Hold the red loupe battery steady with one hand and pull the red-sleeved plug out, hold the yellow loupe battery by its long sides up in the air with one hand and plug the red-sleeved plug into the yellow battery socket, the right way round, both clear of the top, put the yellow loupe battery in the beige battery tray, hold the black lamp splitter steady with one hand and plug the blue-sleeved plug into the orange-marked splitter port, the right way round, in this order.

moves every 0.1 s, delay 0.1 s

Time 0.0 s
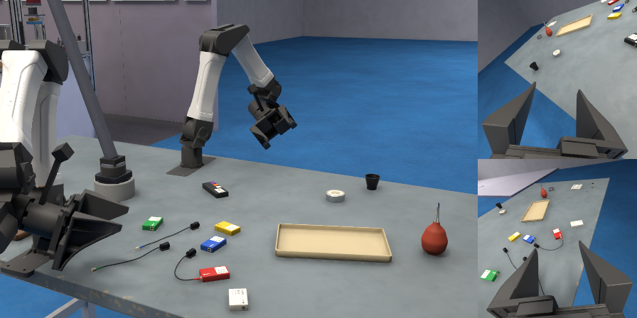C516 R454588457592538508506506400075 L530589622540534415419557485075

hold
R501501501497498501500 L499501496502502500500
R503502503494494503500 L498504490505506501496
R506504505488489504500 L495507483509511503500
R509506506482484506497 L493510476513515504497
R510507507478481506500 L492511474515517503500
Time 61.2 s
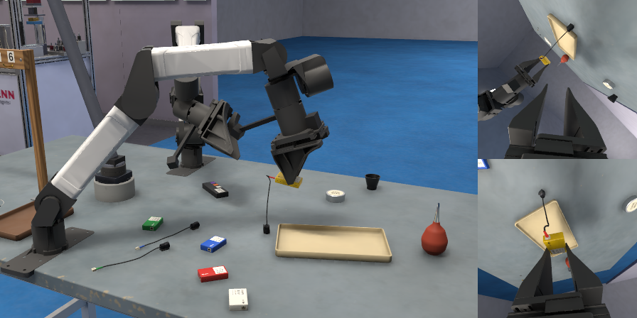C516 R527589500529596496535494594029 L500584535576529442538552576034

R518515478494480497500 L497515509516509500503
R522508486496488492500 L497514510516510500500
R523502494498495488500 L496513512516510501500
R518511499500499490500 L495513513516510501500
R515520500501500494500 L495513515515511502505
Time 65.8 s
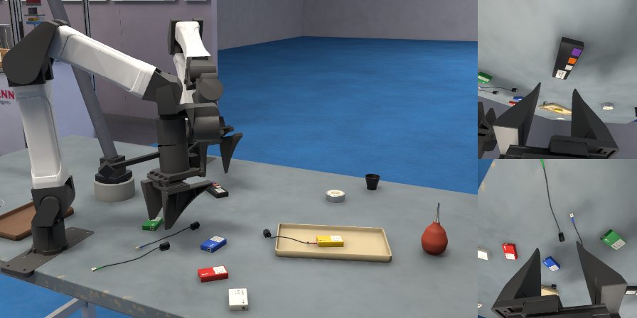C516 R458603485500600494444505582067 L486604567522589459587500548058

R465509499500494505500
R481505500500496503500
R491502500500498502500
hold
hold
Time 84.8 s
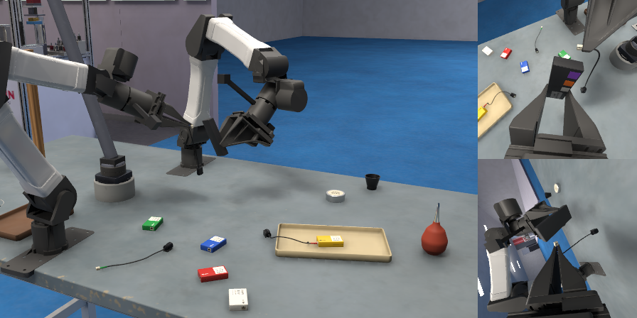C516 R475568542578546543459589479003 L488577539443566452448516584033

R506499500 L490499480508496519500
R508499490500498498500 L493499487505498511500
R507499490
R504499493
hold
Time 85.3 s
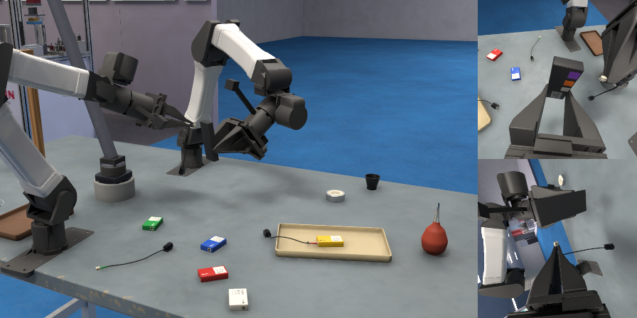C516 R477568543577544547464590476003 L484577533432558456443497582033

hold
hold
hold
hold
hold
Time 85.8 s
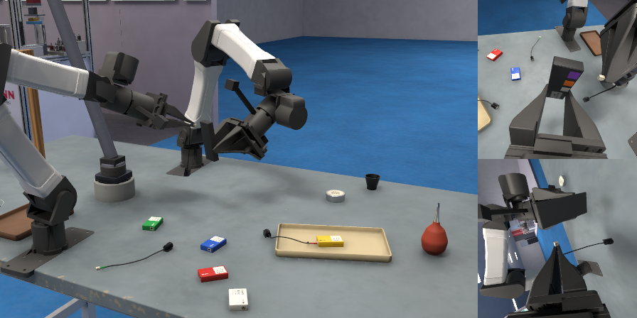C516 R477568542577544547464590476003 L484577533432558455443497582033

hold
hold
hold
hold
hold
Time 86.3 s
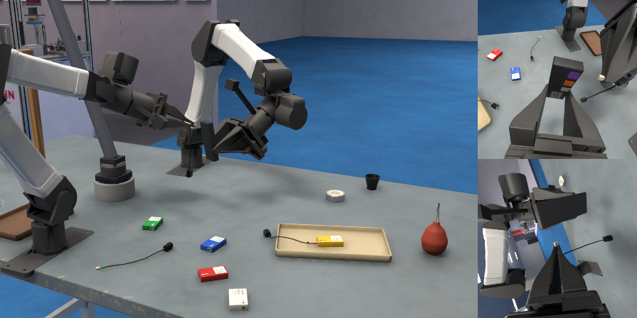C516 R477568542577544547464590476003 L484577533432558455443497582033

hold
hold
hold
hold
hold
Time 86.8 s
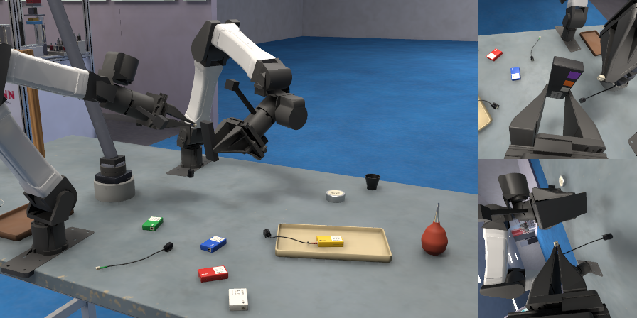C516 R477568542577544547464590476003 L484577533432558455443497582033

hold
hold
R500501498499500501500 L496497499499501502500
R500503497 L493496500498502502500
R500503496498501501500 L492497501498503502500
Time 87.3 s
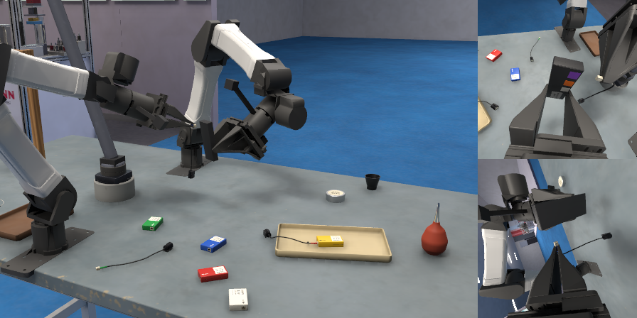C516 R477569542577545546463589475003 L484576533431557456444497583033

R500503496498501501500 L491497502498504502500
R500504496498501501500 L491497502498504501500
R500503496498500501500 L492497501498503501500
L495497500
hold
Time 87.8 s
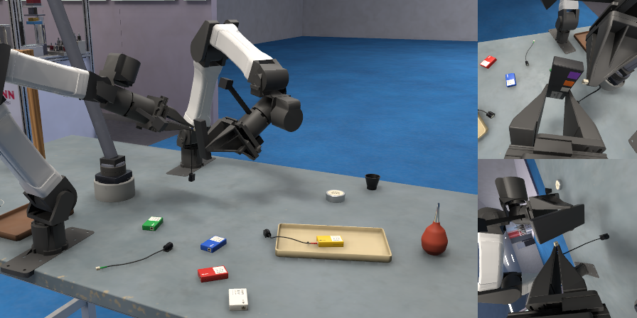C516 R477570540576547544461588473003 L480576534428556458449499586033

L498498500
hold
hold
hold
hold
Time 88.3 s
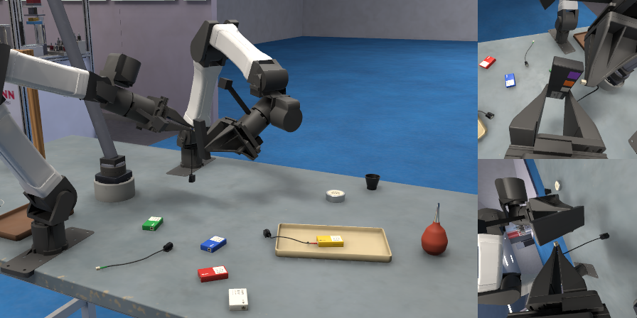C516 R477570540576547544461588473003 L480576534428556458449499586033

hold
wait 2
R500501497499501500500 L498498501499501501500
R500501496 L498498502499502500500
R501501495498502500500 L496498502
R501501495 L497498501499501500500
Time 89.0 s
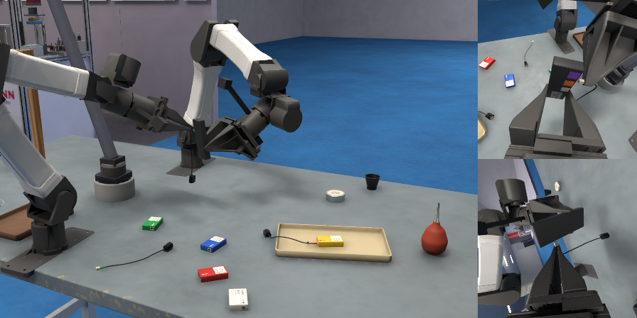C516 R477571539577547543461588472003 L480576534428556459450499586033

L498499501499501501500
R501500497 L498499501499501501500
hold
hold
hold
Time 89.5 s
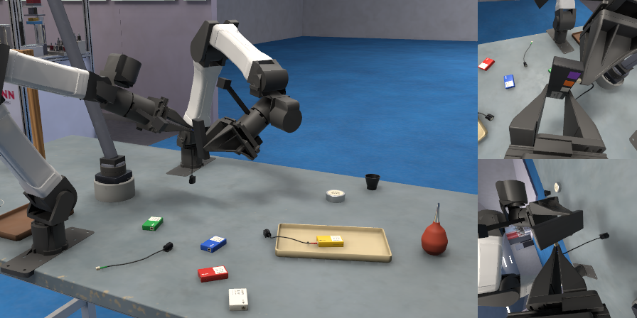C516 R477571539577548543461588472003 L480576534428556459451500587033

L498498501
R502500494499503499500 L497498502500501501500
R503500490498505499500 L495499505501502501500
R504499485497507498500 L494499507501502501500
R506498478496510498500 L491498509502503501500
R508498471494514497500 L489498512503504501500
R510498463493518496500 L486498515504506501500
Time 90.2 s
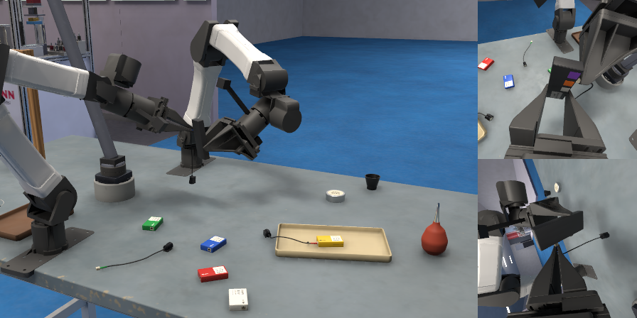C516 R478571539577548542461588472003 L479576535428556459451500587033

R510498459492519496500 L485498516505506502500
R510498459
R510498459492519496500
L484498516
hold
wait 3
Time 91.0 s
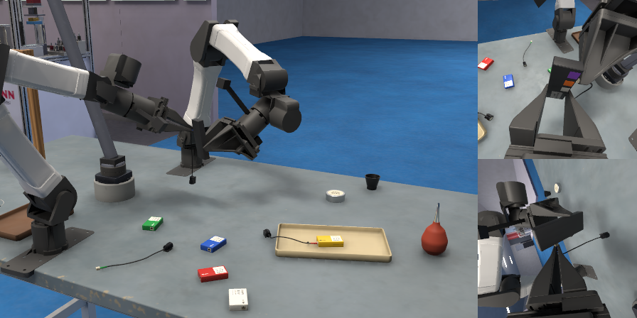C516 R478571538577548542461588472003 L479576535428556460451500587033

R509501455492521497500 L482502518508507500500
R508503450491523498500 L480505521510508499500
R509501443489526497500 L477505525511510500500
R511496437487529494500 L476500528509511502500
R515488433485531490500 L477491528504510506500
R518481430483532487500 L478484528500510509500
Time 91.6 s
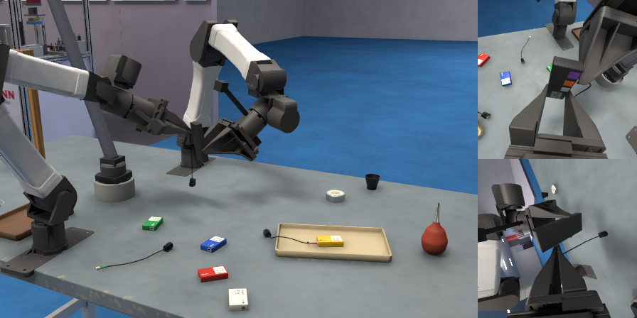C516 R477572537577549540459587473003 L478578535429559463452497587033

R516482424482535487500 L476487530501511507500
R514487418482538490500 L472494532506512504500
R511494416484540493500 L470501534511513502500
R509497419485538495500 L470505534513514500500
R509498431487532496500 L474503529511512501500
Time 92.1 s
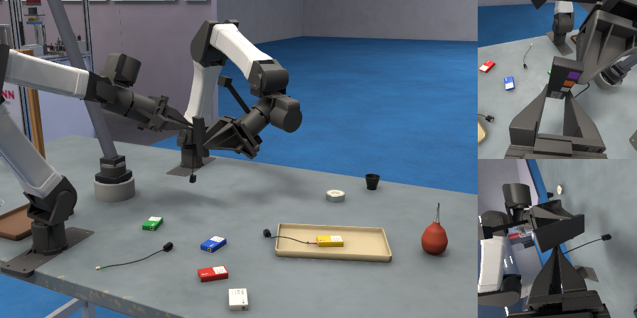C516 R479569537580546540463589472003 L479575535427555459451501587033

R510497446489525496500 L481500522508508503500
R509498463492517497500 L488498514505505503500
R506499478495510498500 L494498508503502503500
R506499480495509498500 L495498507502502502500
R507499480
R507499480
hold
R506499482496508498500 L495498507502502502500
R503500491498504499500 L499498502500500502500
R500501502500499500500 L501498498499499502500
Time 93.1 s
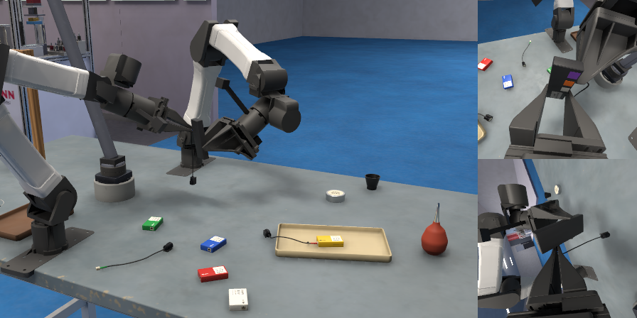C516 R478571538578548541461588472003 L479576535428556460451500587033

R497502510501495501500 L504497494498498501500
R496502516502492502500 L506495492497497501500
R496501515502492502500
L506496492
R496501515503493502500
hold
R496501515
hold
R496501514 L505495493
R498501510502495501500 L502496495498498501500
R499500504501498501500 L499496499499499501500
R501500498500501500500 L499497501500500501500
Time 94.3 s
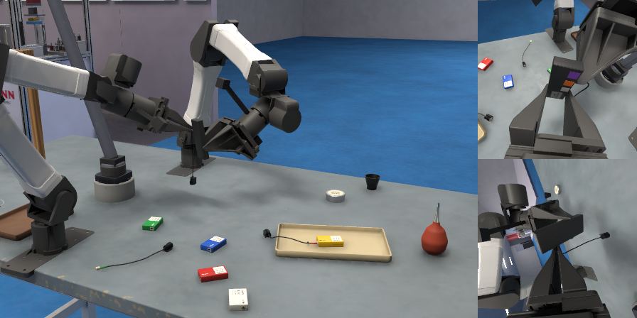C516 R478571539577548542461587472003 L479576535428556459451500587033

R503501494499503499511 L497497503500501501500
R503501493499503499500
hold
hold
R501502493498503500508
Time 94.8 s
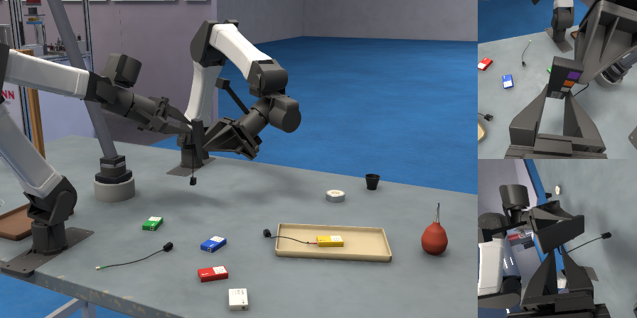C516 R478570538578547541461588472014 L479576535428556460452500588033

R498500493
R495497492499502500500 L497496503
R488492489
R482488486 L496497502
R482488487499503499500
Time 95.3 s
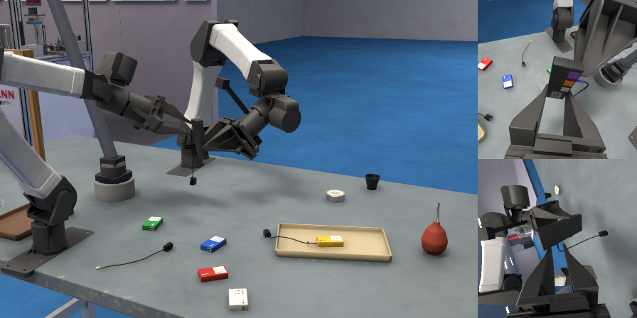C516 R475569537578548541461588472022 L479576535428556460452500588033

R486490490
R492494494
hold
hold
hold
R502497495500502501503 L497495506497503497500
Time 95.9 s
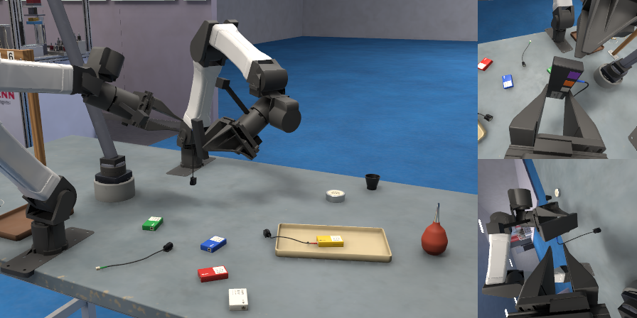C516 R470566533578548539461588472022 L479576535428556460452500588033

R505498491501503502504 L496492510493505491500
R508499485501504503500 L494490515488509485500
R510501479501506504503 L495489519485511480500
R510501476502506505500 L496490521485513478500
R509501476502506505503 L499492522485513476500
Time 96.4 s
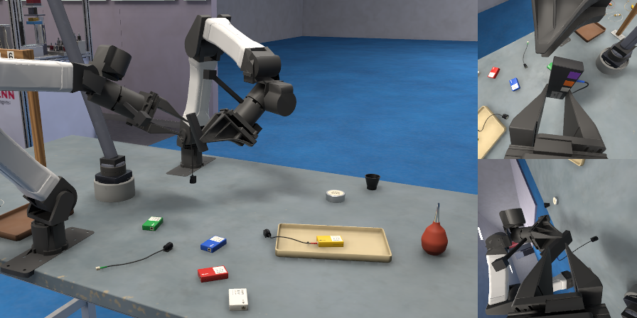C516 R474567527578552534455585475029 L478573541437566459466524591033

R507501476502506505500 L499495521486513476500
R507501476502506504500 L501497521487514476500
R506501475503506504500 L505499521488514475500
R506502476503506505505 L506500520489515475500
R504501477503506505500 L507501520490515475500
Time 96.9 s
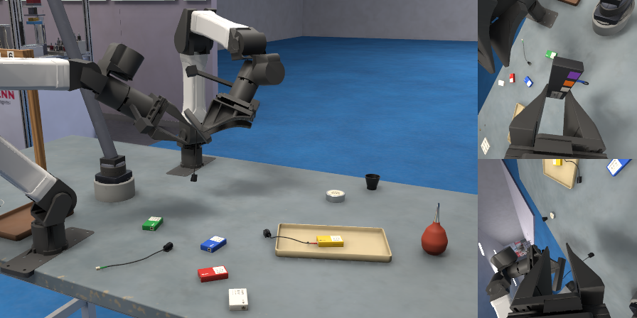C516 R478569515577557527445582483037 L480572552458579455503550586033

R503500477503506504503 L509503520491515474500
R502500477504506504500 L512504520493516473500
R501500476504506504500 L516505520495516474500
R500500476504506503500 L518506519496516474500
R499500477505506503505 L519506519498516473500
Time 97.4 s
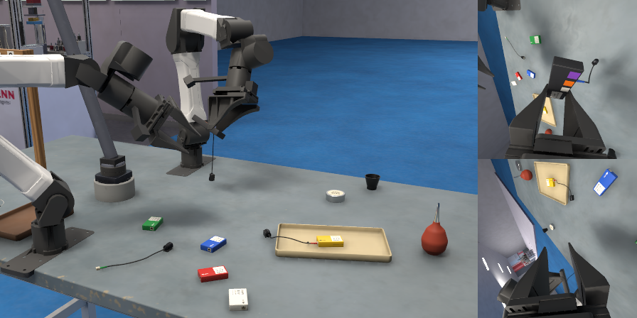C516 R479570503575562522437578494040 L486575561484587454547548574033

R497499477505506503500 L521506519500516473500
R496499477505506503503 L525506519502516473500
R495498478505506503500 L526506519504517474500
R494498480505506503500 L526507518505516476500
R493497480506507502500 L520514513505514480500
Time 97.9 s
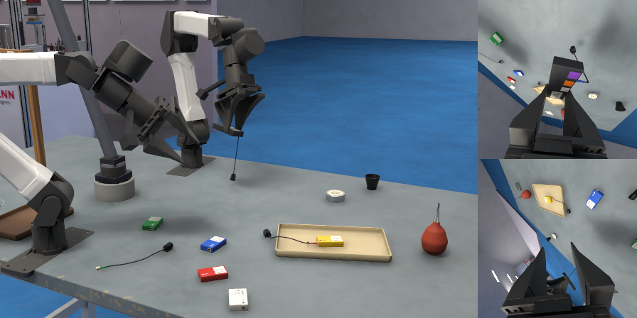C516 R478571492574565519433574508048 L498578571511590458580516557033

R493498480506507502505 L513522507505510486500
R493498480506506501500 L506532502503505492500
R492497481506506501503 L498537498
R491496481506506501500 L489539495
R491495482506506500500 L483536493
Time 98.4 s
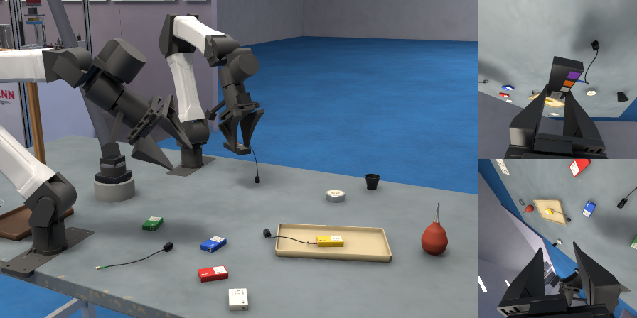C516 R474571482573566516432570524056 L501593573521590462588499548033

R491496483506507500500 L477534490500500499500
R491497484507507500505 L475533490
R490496485507507500500 L477533489
R490496485507507499503 L483532491
R490495487506506499500 L489528493
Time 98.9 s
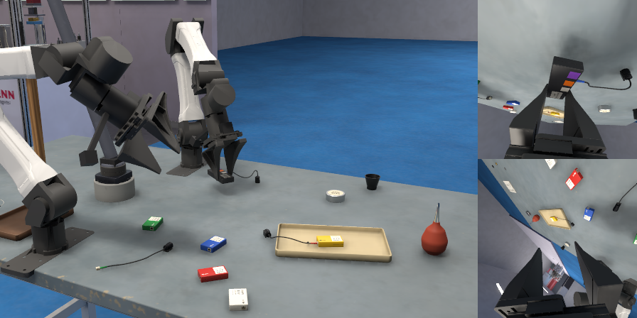C516 R470569473575565513436566540064 L490609568522590462588499547033

R489495487506506499500 L493523496
R488494488506506498500 L496516498
R488495488507507498505 L498509499500500499512
R489494488507507497500 L499503498
R489493489506507497500 L499500497499500500521
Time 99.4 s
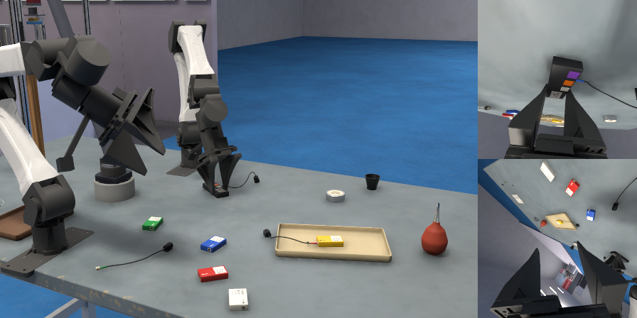C516 R465568467578562511443561555069 L489616568524590463588496548044

R491494491505505497500 L496500495
R493495494503503498500 L495500494
hold
hold
R500499500
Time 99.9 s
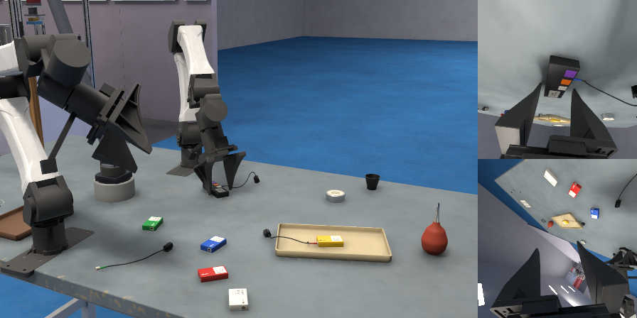C516 R461566463580559509450559563069 L488616568524590463588496548056

hold
L497499495
L496493496
L496486498
L495475500
L495467502498500501509
L495460502
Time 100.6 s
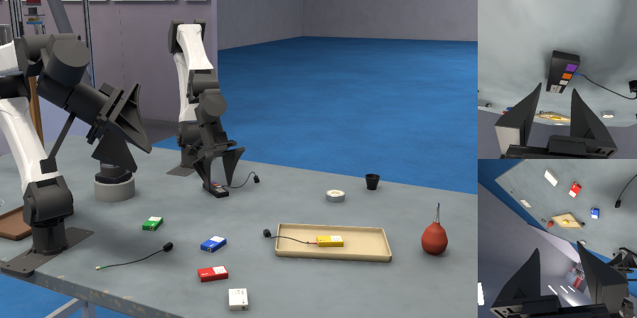C516 R461566463581559508450560562069 L488612568523590463588497548056

L495458502499500501507
L496463501
L497472500
L498485500
L499493500
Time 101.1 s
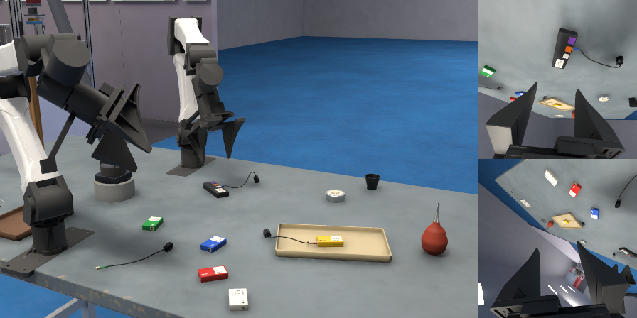C516 R461566463581559508450560562069 L486594569523589462588498548070

L499497500500500500500
hold
hold
hold
hold
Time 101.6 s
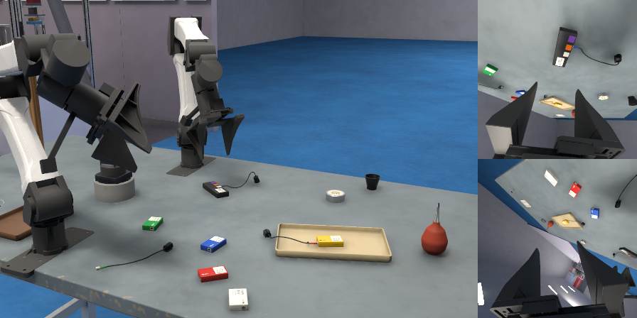C516 R461566463581559508450560562069 L486593569523590462588498548070

hold
hold
hold
hold
hold
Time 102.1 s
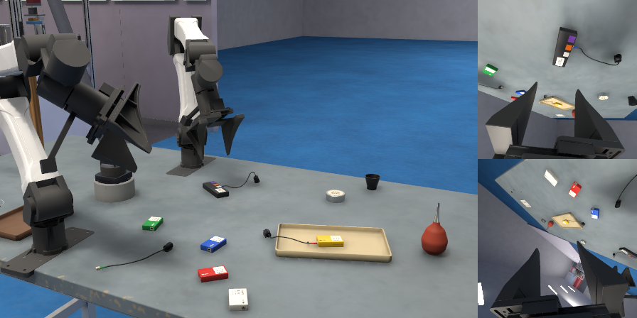C516 R461566463581559508450560562069 L486593569523590462588498548070

done
